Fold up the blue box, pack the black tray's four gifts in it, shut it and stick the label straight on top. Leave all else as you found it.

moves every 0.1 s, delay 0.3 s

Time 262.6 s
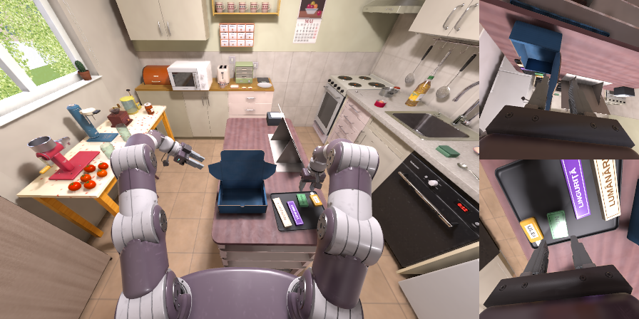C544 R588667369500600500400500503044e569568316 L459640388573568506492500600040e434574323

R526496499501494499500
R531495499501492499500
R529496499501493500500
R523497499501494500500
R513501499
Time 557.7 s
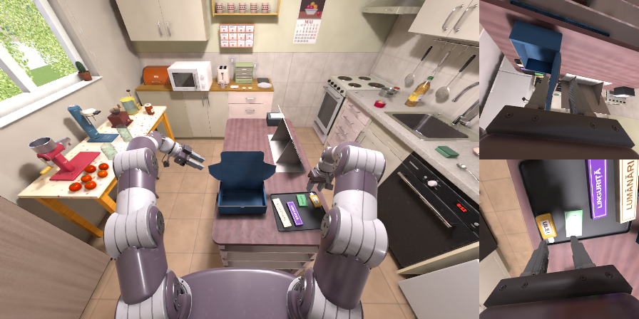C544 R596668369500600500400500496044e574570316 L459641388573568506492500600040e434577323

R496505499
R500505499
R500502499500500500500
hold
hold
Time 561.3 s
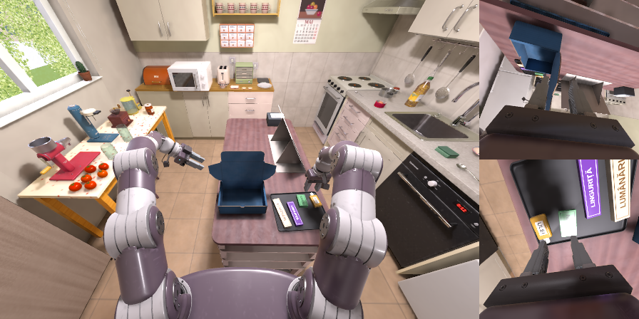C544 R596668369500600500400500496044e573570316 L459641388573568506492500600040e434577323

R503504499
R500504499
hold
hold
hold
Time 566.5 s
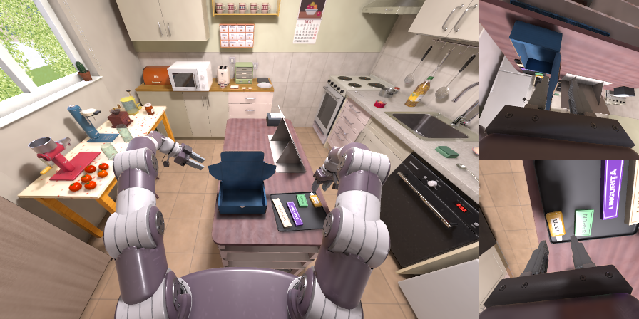C544 R604668369500600501401500489044e578572316 L459641388573568506492500600040e434577323

R492498499500502500500
R483497499500504500500
R473496499499506500500
R468495499499507501500
R471495499499507501500
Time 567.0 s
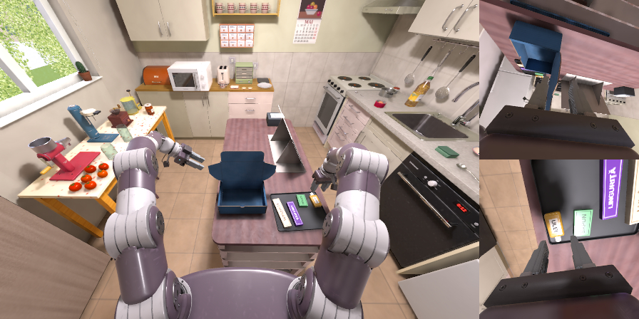C544 R602669369500600501400501491044e577572316 L459641388573568506492500600040e434577323

R478497499499506501500
R488502499
R496506499500501500500
hold
R500501499
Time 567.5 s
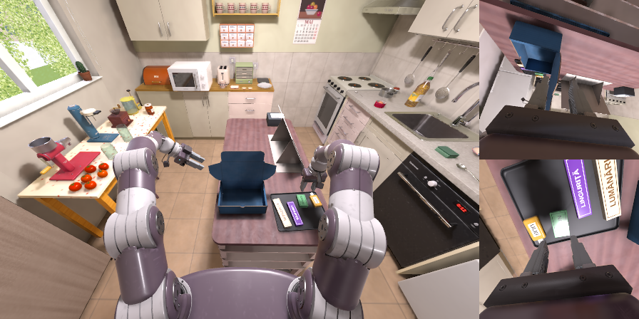C544 R589667369500600500400500502044e570569316 L459641388573568506492500600040e434577323

hold
hold
R508498498501498500500
R517497498501496500500
R526496499501494500500
R530495499501492499500
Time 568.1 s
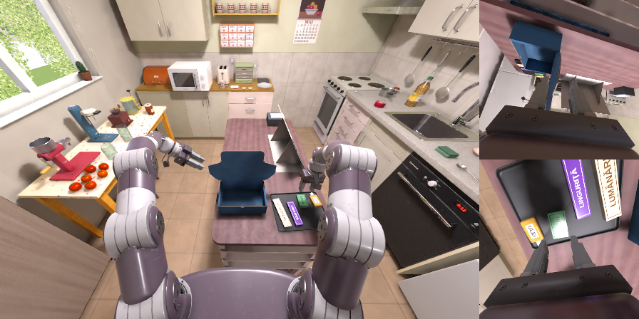C544 R588669369500600500400500502044e569570316 L459641388573568506492500600040e434577323

R528495499501493499500
R522497499501494499500
R512501499
R504505499500499500500
hold
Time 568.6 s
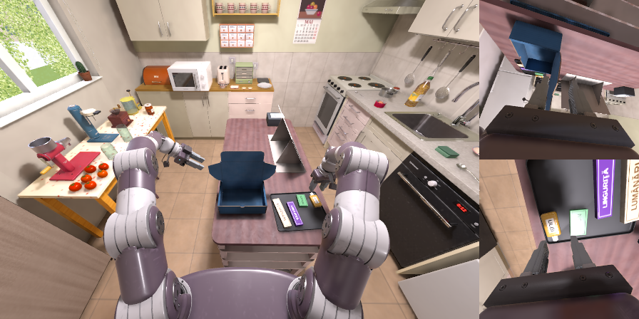C544 R602667369500600501400500491044e576571315 L459641388573568506492500600040e434577323

R500501499
hold
hold
R491498499500502500500
R482497499500504500500
R473496499499506500500
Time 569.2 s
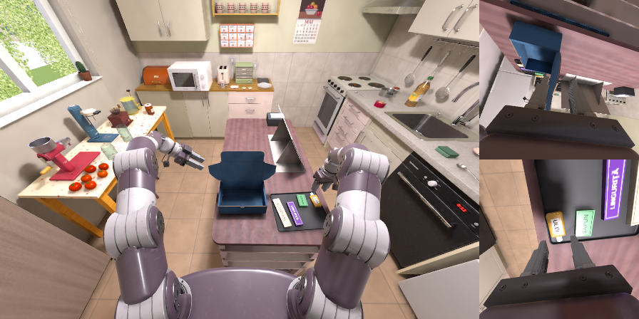C544 R604669369500600501401500489044e578573316 L459641388573568506492500600040e434577323

R469495499499508500500
R471495499499507501500
R477497499499506501500
R487502499
R496506499
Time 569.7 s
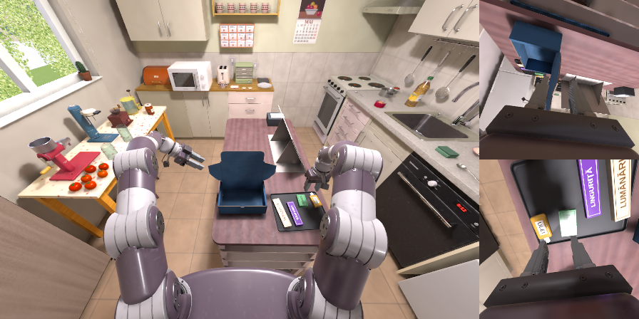C544 R593667369501600500400501499044e572570316 L459641388573568506492500600040e434577323

hold
hold
hold
hold
R508498499501498500500
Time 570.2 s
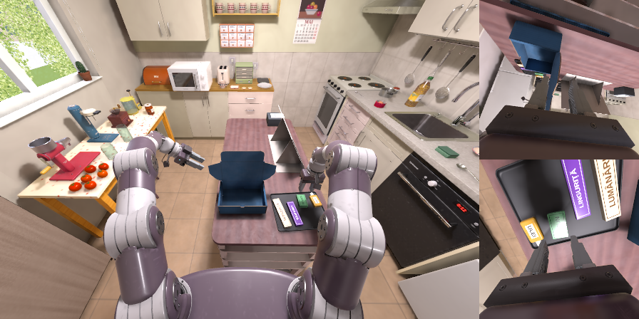C544 R588669369500600499400500503044e569569316 L459641388573568506492500600040e434577323

R517497499501496500500
R526496499501494500500
R531496499501492499500
R529496498501493499500
R523497498501495499500
R513501499
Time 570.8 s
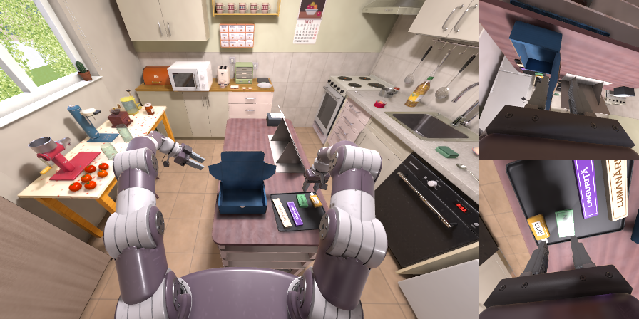C544 R594668369500600500400500497044e573570316 L459641388573568506492500600040e434577323

R504505500500499500500
R500505499
R499501499
hold
hold
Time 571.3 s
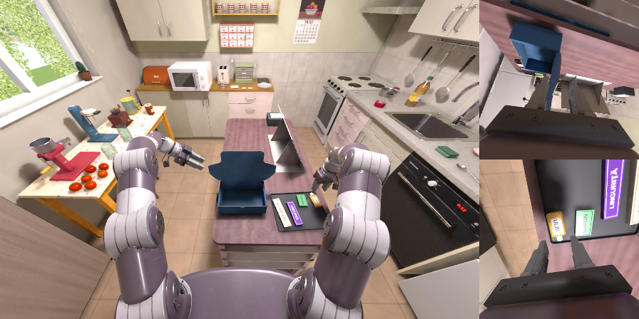C544 R604668369500600501401500489044e578572316 L459641388573568506492500600040e434577323

R492498499500502500500
R483497499500504500500
R473496499499506500500
R468495499499507500500
R470495499499507501500
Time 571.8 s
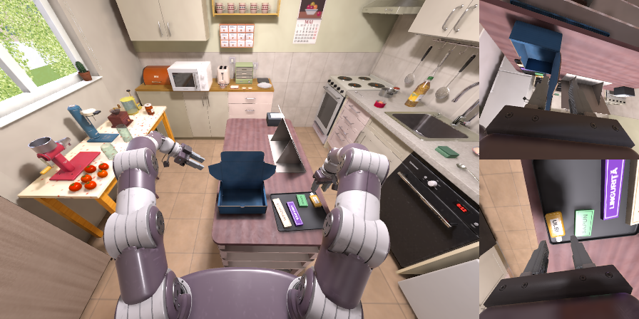C544 R603669369500600501400500490044e577572316 L459641388573568506492500600040e434577323

R477496498499506501500
R487501498
R496506499
hold
hold
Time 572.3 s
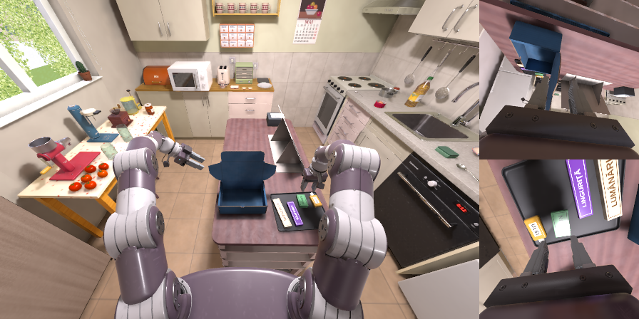C544 R589667369500600500400500502044e570569316 L459641388573568506492500600040e435577323

R500499499
hold
R501499499
R508498499501498500500
R517497499501496500500
R526496499501494499500
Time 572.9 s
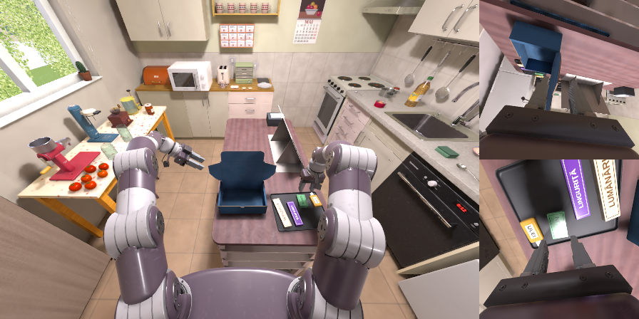C544 R588669369500600499400500503044e569569316 L459641388573568506492500600040e434577323

R531496500501493499500
R529496500501493499500
R523497499501494500500
R513501499
R504506499
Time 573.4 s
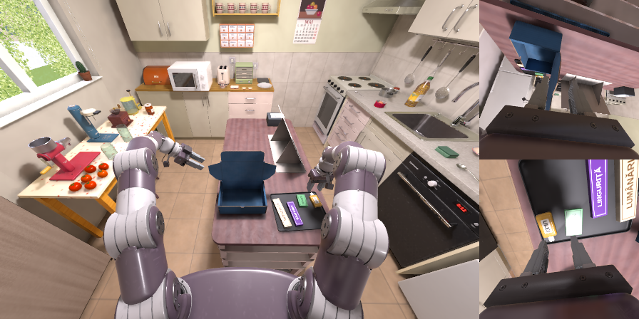C544 R600667369500600501400500493044e574571316 L459641388573568506492500600040e434577323

R500505499500500499500
hold
hold
hold
R492497499500502500500
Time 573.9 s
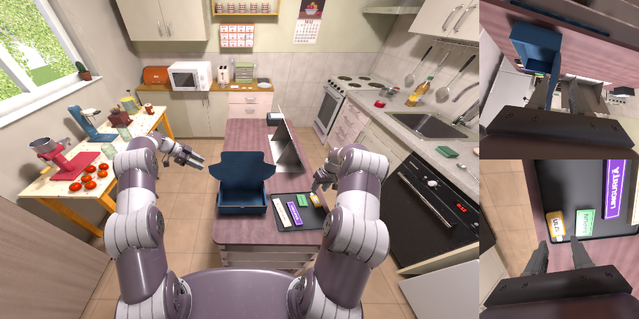C544 R604669369500600501401501489044e578573316 L459641388573568506492500600040e434577323

R482496499499504500500
R473496498499506500500
R468495498499508501500
R471495498499507501500
R477497498499505501500
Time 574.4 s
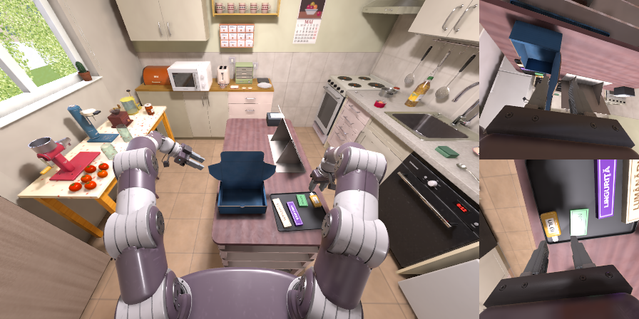C544 R599668369501600501400501493044e576572316 L459641388573568506492500600040e434577323

R488502499500503501500
R496505499
R500504499
hold
hold
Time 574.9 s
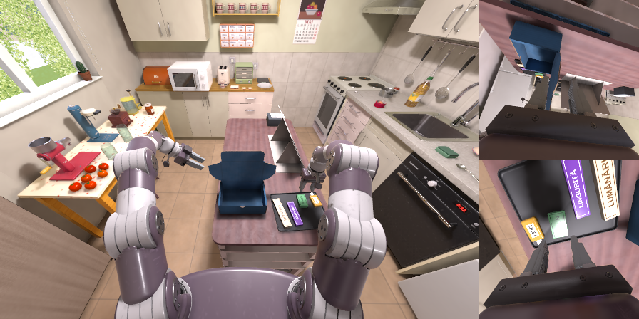C544 R588668369500600500400500503044e569569316 L459641388573568506492500600040e435577323

hold
R508498499500498500500
R517497499500496500500
R526496499500494500500
R531496499500492500500
R529496499500493500500
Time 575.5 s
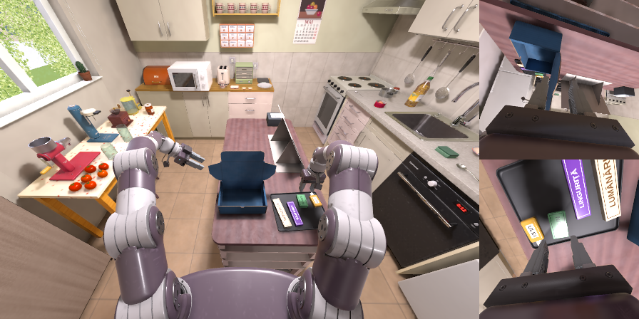C544 R589668369500600500400500502044e570569316 L459641388573568506492500600040e434577323

R522497499500495499500
R512502498500497499500
R504505499
R500504499
hold
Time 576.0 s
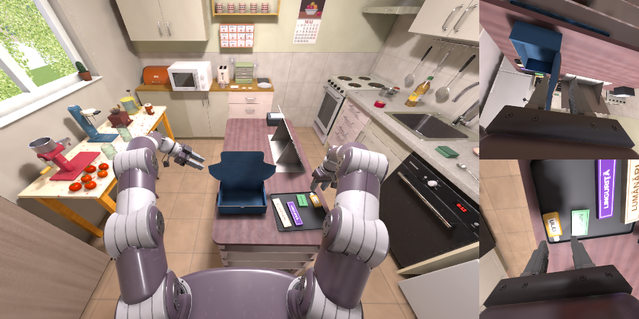C544 R603667369499600499400499490044e577572316 L459641388573568506492500600040e434577323

hold
hold
R491498499501502500500
R482497499500504500500
R473496499500506500500
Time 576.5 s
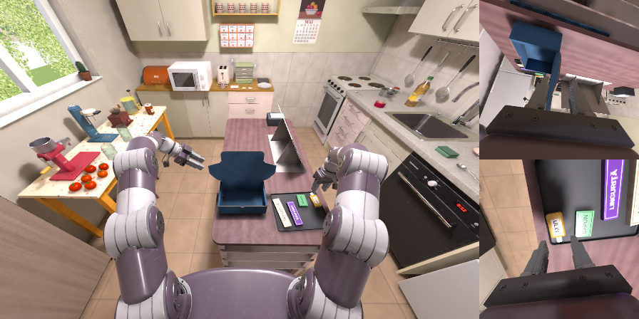C544 R604669369500600499401500489044e578573316 L459641388573568506492500600040e434577323

R469495499500508500500
R471495499500507500500
R477497498500505500500
R487502499500503501500
R496505499
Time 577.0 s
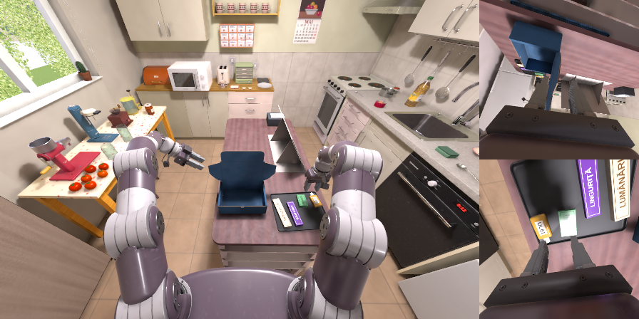C544 R593667369500600500400500499044e572570316 L459641388573568506492500600040e434577323

R500504499
hold
hold
hold
R508498499500498500500
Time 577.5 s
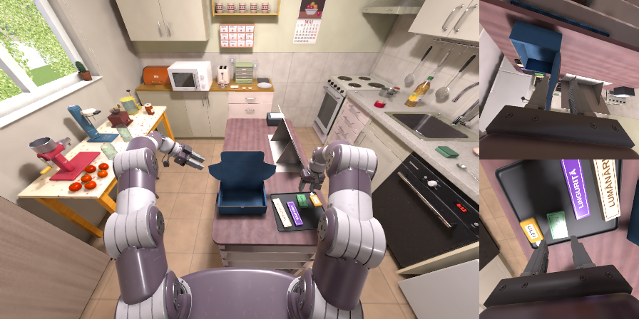C544 R588669369500600500400500503044e569569316 L459641388573568506492500600040e434577323

R517497499500496500500
R527496499500494500500
R531496499500492500500
R529496498501493499500
R523497499501495499500
R512501499500497500500
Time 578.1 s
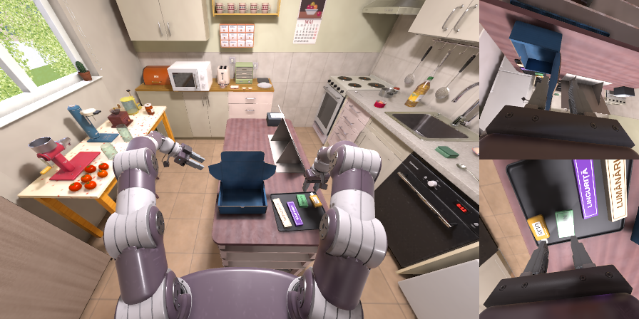C544 R594668369499600499400499497044e573570316 L459641388573568506492500600040e434577323

R503505499
R500504499
hold
hold
hold
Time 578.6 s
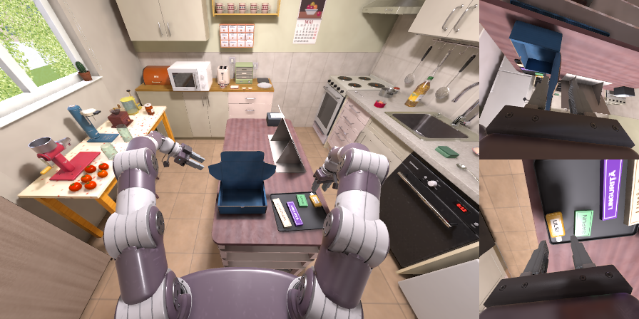C544 R604668369499600500401499489044e578573316 L459641388573568506492500600040e434577323

R492498499500502500500
R483497499500504500500
R473496499500506499500
R468495499500508500500
R470495499500507500500
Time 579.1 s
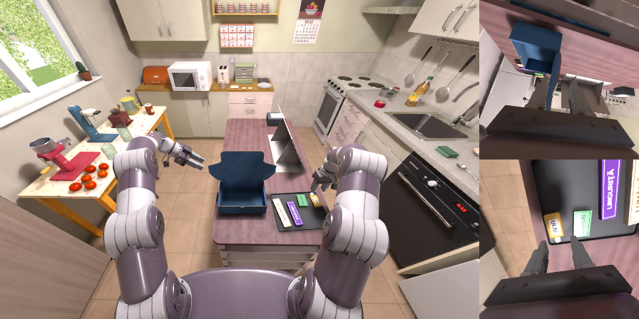C544 R602669369499600500400499491044e577573316 L459641388573568506492500600040e434577323

R477497499500505500500
R488501499500503501500
R496505499
R500504499
hold
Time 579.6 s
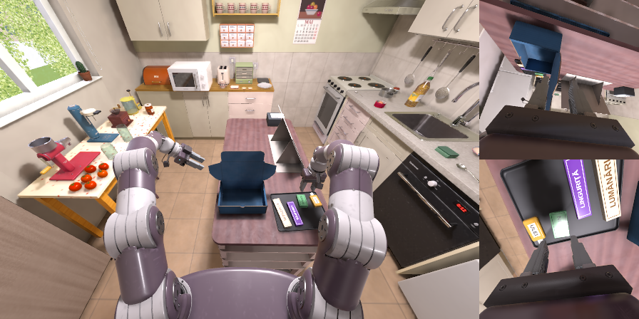C544 R588667369501600500400501502044e570569316 L459641388573568506492500600040e435577323

hold
hold
R508499499500498499500
R517498499501496499500
R526496499501494500500
R531495499501493500500
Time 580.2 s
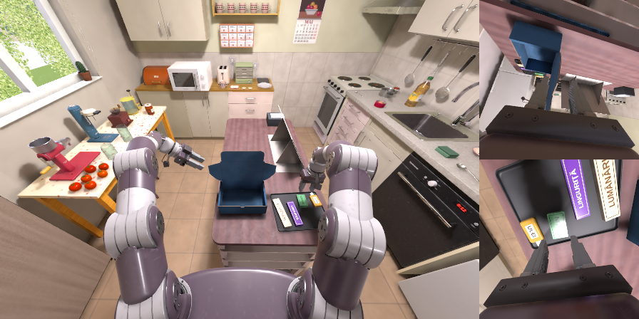C544 R588669369500600500400500503044e569569316 L459641388573568506492500600040e434577323

R530496499501493499500
R523498499501494499500
R512501500
R503505499
R500504499
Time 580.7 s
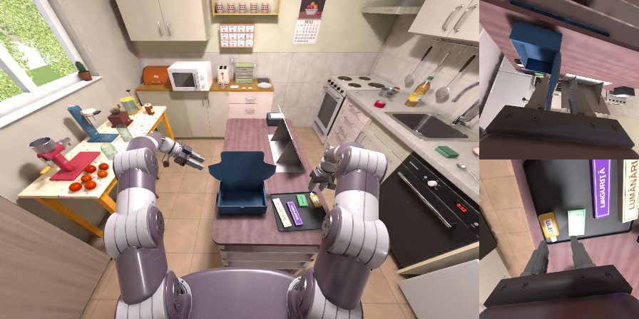C544 R601667369500600501400500492044e576571315 L459641388573568506492500600040e434577323

hold
hold
hold
R492498499500502500500
R482497499499504500500
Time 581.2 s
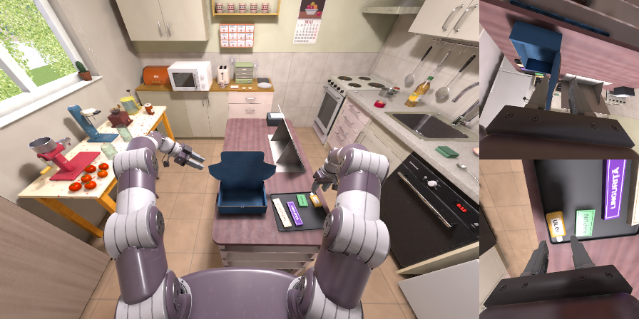C544 R604669369501600501401501489044e578573316 L459641388573568506492500600040e434577323

R473496499499506501500
R468495498499507501500
R471495498499507501500
R477497499500506500500
R487502499500503500500
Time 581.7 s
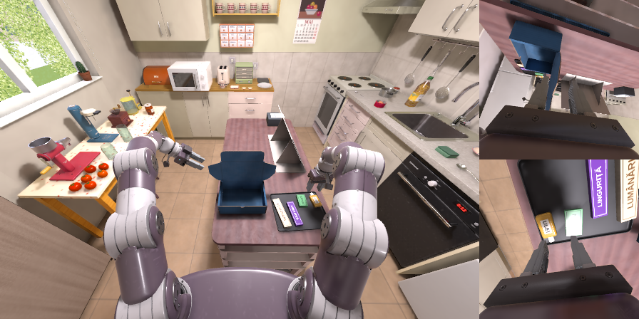C544 R596668369500600501400500496044e574571316 L459641388573568506492500600040e434577323

R496505499
R500504499
hold
hold
R500499499
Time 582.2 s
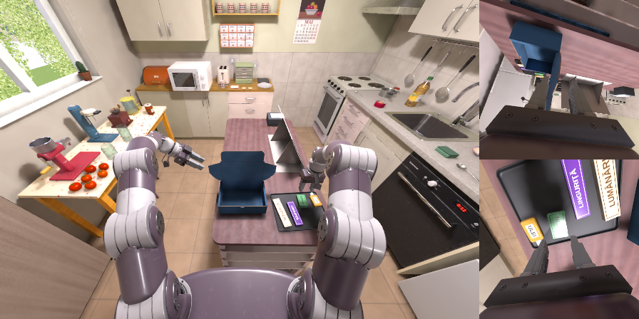C544 R588669369500600500400500503044e569569316 L459641388573568506492500600040e434577323

R501499499
R508498499500498500500
R517497499500496500500
R526497499501494500500
R531496499501493500500
R529495499501493499500
R523497498501494499500
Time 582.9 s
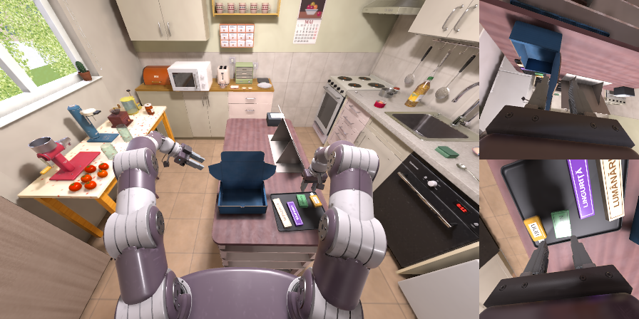C544 R592668369500600500400500500044e571570316 L459641388573568506492500600040e434577323

R513501499
R504505499
R500504499
R499501499
hold
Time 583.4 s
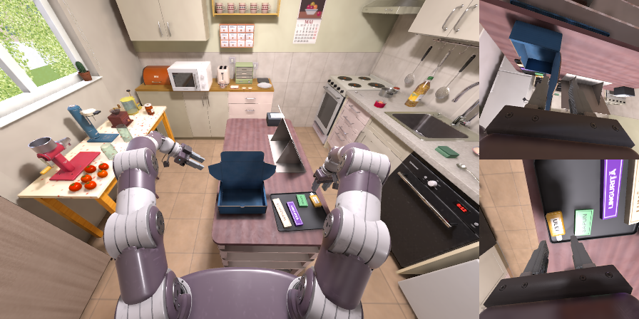C544 R604668369500600501401500489044e578572315 L459641388573568506492500600040e434577323

hold
R492498499500502500500
R482497499500504500500
R473495499499506500500
R468495498499507501500
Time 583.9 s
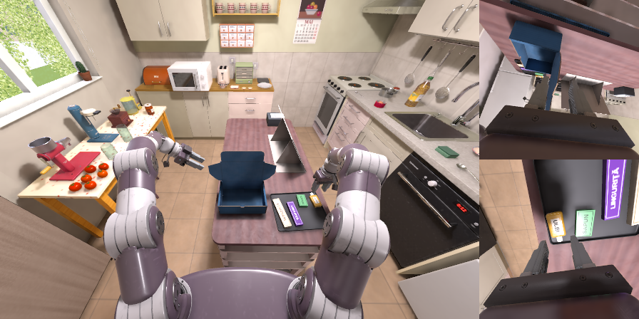C544 R604669369501600501401501489044e578573316 L459641388573568506492500600040e434577323

R470495498499507501500
R477496499499506501500
R487502499
R496506499
hold
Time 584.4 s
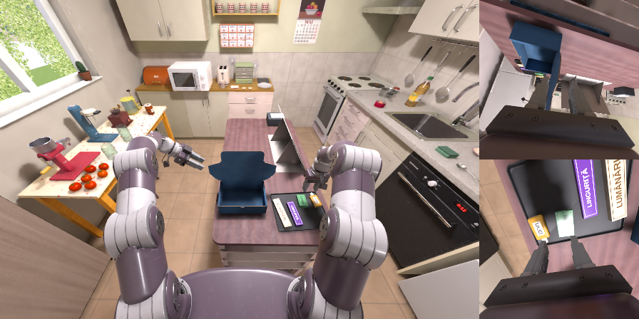C544 R591667369500600500400500500044e571569315 L459641388573568506492500600040e434577323

R500501499
hold
R500499499
R502499499
R508498499500498500500
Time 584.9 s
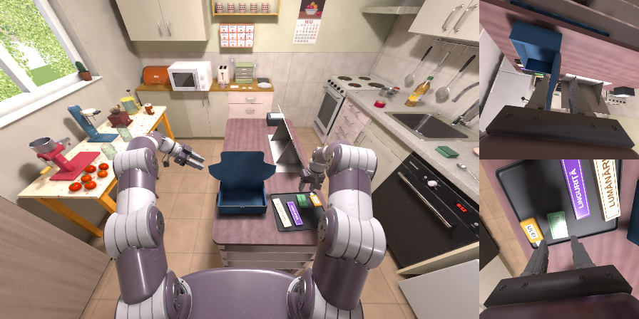C544 R588669369500600499400500503044e569569316 L459641388573568506492500600040e434577323

R516497499501496500500
R526496499501494500500
R531495499500492500500
R529495499500493500500
R523498499500495499500
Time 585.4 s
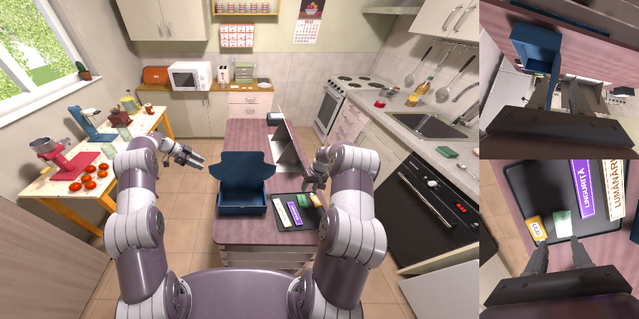C544 R593668369499600500400499499044e571570316 L459641388573568506492500600040e434577323

R513502499500497499500
R504505499
R499504499
R499501499
hold
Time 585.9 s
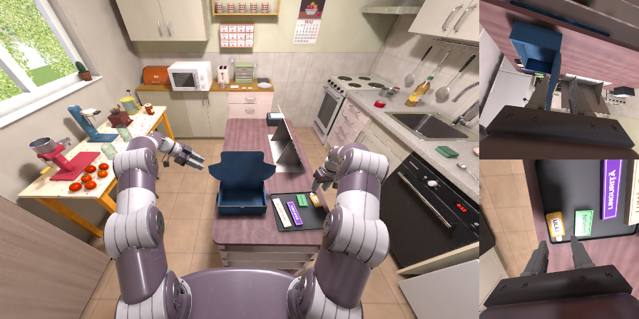C544 R604668369500600499401500489044e578573316 L459641388573568506492500600040e434577323

hold
R492498499500502500500
R482497499500504500500
R473495498500506500500
R468494498500508500500
R471495499500507500500
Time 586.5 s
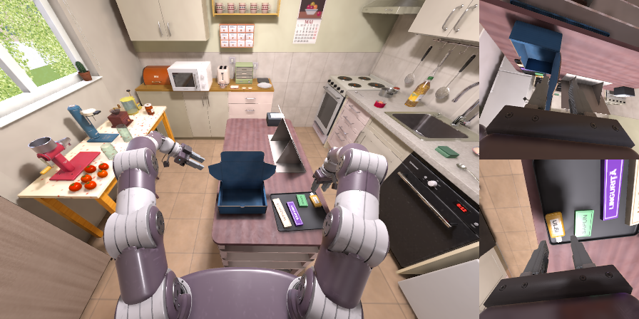C544 R603669369500600499400500490044e577573316 L459641388573568506492500600040e434577323

R477497499500505500500
R487502499500503501500
R496506499
hold
R501501499
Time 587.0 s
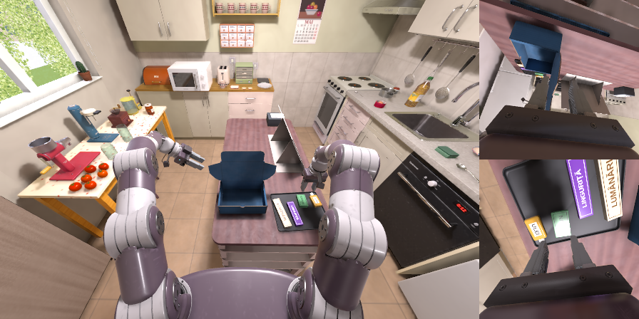C544 R589667369501600500400501502044e570569316 L459641388573568506492500600040e435577323

hold
hold
R508498499500498500500
R517497499500496500500
R526496498500494500500
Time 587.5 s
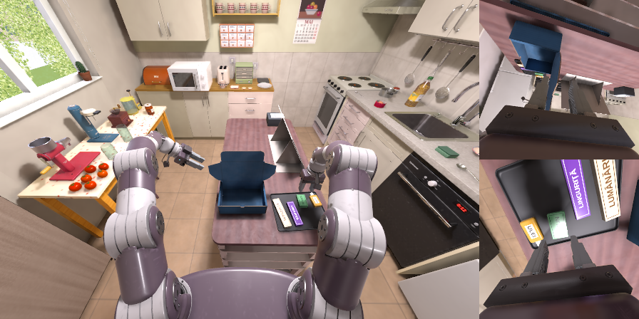C544 R588669369500600500400500503044e569570316 L459641388573568506492500600040e434577323

R531496498501492500500
R530496499501493499500
R523497499500494499500
R512501499
R503505499
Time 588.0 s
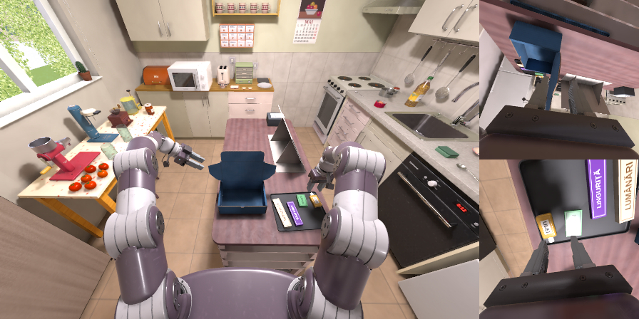C544 R600668368499600500400499493044e575571316 L459641388573568506492500600040e434577323

R500504499
hold
hold
R492498499500502500500
R482497499500504500500
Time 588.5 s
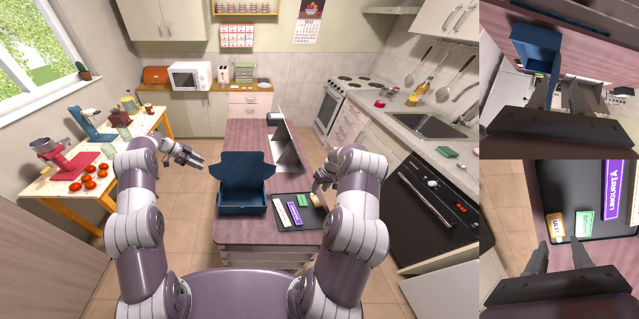C544 R604669368500600500401500489044e578573316 L459641388573568506492500600040e434577323

R473496499500506500500
R469495499500508500500
R471495499500508500500
R477497499500506501500
R487502499
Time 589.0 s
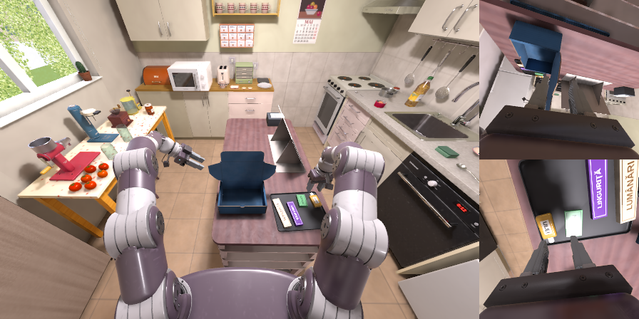C544 R596668369500600500400500496044e574571316 L459641388573568506492500600040e434577323

R496505499
R500504499500500500500
hold
hold
hold
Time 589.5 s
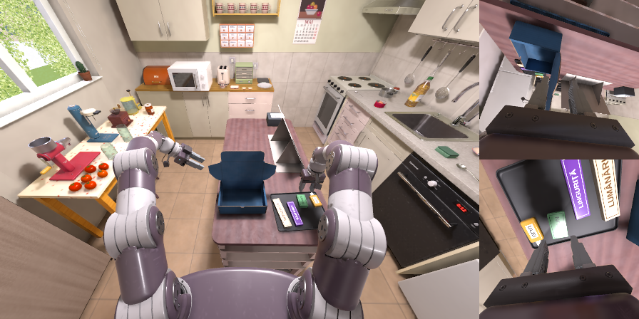C544 R588669369500600500400500503044e569569316 L459641388573568506492500600040e434577323

R508498499500498500500
R518497499501496500500
R527497499501494500500
R531496499501493499500
R529495499501493499500
R522497499501494499500
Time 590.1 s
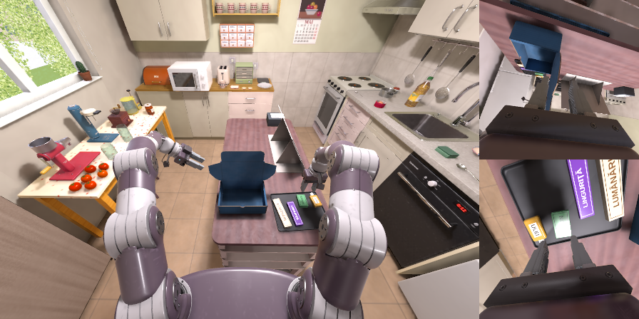C544 R592668369500600500400500500044e571570316 L459641388573568506492500600040e435577323

R512502499
R504505499
R500504499
hold
hold
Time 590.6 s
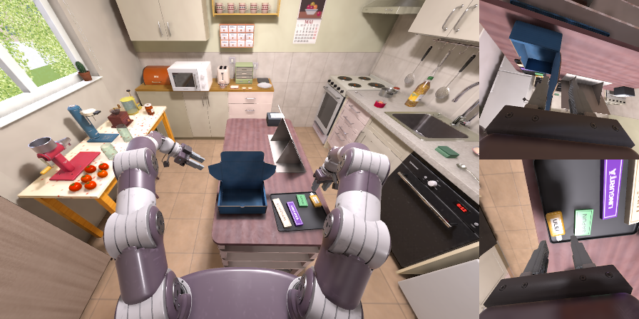C544 R604668369500600501401501489044e577572315 L459641388573568506492500600040e434577323

hold
R492498499500502500500
R483497499500504501500
R473496499499506501500
R468495498499507500500
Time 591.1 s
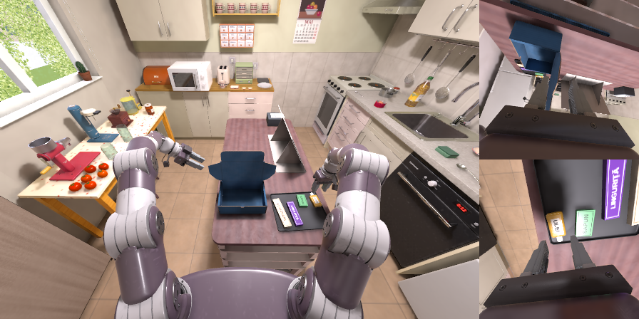C544 R604669369501600501401501490044e578573316 L459641388573568506492500600040e434577323

R470495499499507500500
R477496499499506501500
R487501499
R496505499
R500505499
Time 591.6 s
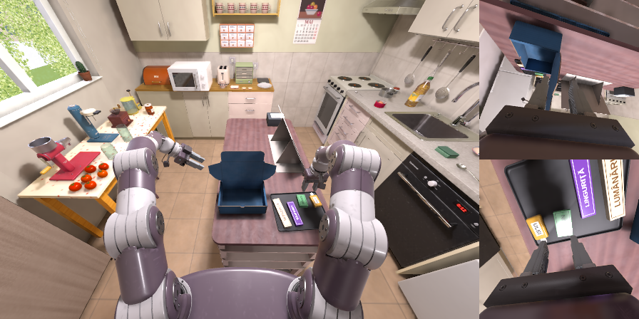C544 R590667369501600500400501501044e571569315 L459641388573568506492500600040e435577323

hold
hold
hold
R508498499500498500500
R517497499500496500500
R526496499501494500500
